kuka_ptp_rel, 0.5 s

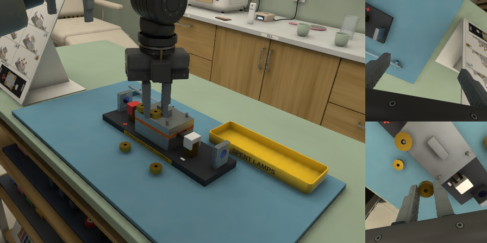R joints 111 31 -115 102 -73 15 -64, 532 -244 969, 1 0 -100, 70 -72 1, 24. L joints 121 -7 -128 54 -76 49 146, 625 70 1098, 0 0 -100, 0 100 0, 110. Torso joints 713. Camera 50 -554 1258, 78 40 -48, 49 -87 7

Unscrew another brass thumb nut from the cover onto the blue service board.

R: PTP_REL {A1 -6.09, A2 -0.01, A3 -1.87, A4 5.22, A5 4.22, A6 -8.46, A7 52.35}
R: GRIP(13.7)
L: PTP_REL {A1 0.06, A2 0.33, A3 0.59, A4 0.69, A5 -0.04, A6 -0.62, A7 0.43}
SET_torso({t1 1.0})
